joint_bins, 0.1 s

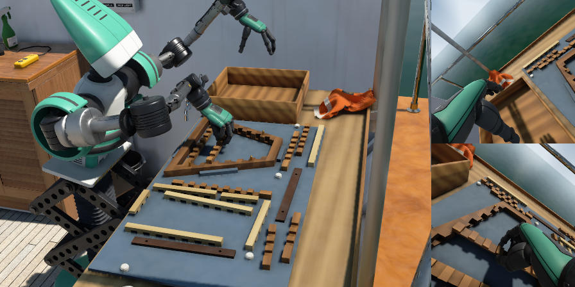R joints 117 5 -96 106 68 -84 106, 426 145 900, -6 10 -99, 100 1 -6, 1, tips 14 32 125, 21 61 125, 6 34 76, -12 62 122, -19 33 63. L joints 56 82 1 99 83 -98 9, 462 473 1101, 0 0 -100, -100 0 0, 96, tips 15 12 123, 21 -106 124, 4 -106 125, -12 -107 122, -28 -104 102. Torso joints 165. Base. Camera 917 -1235 1677, -31 82 -48, 95 32 -6

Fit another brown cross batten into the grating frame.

128 128 128 128 128 128 128 1 128 128 128 128 128 128 128 128 128 128 128 128 128 128 128 128 128 128 128 128 128 128 255 128 128 128 128 128 128 128 128 128 128 128 128 128 128 128 128 128 128 128
